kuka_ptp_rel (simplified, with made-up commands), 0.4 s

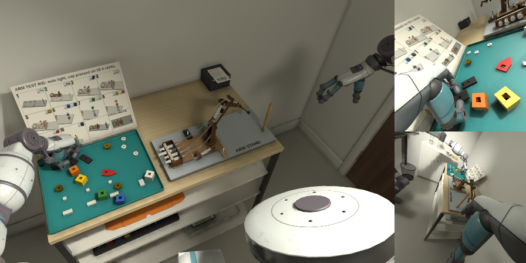R joints -22 127 52 65 149 -82 -83, 805 -449 222, 0 1 -100, 9 100 1, 119, tips 21 -14 152, 30 130 154, 6 130 155. L joints 120 82 -91 80 114 -54 -42, 727 647 15, 0 0 -100, -85 52 0, 7, tips 24 -37 133, 26 -76 135, 9 -54 83. Torso joints 291. Base. Camera -36 240 1015, 66 -9 -75, -10 -99 4

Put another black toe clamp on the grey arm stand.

L: PTP_REL {A1 1.00, A2 0.24, A3 1.33, A4 0.32, A5 -0.93, A6 -2.09, A7 1.21}
L: GRIP(0.0)
L: SET_middle({middle_x 0.0, middle_y -1.2, middle_z -0.9})
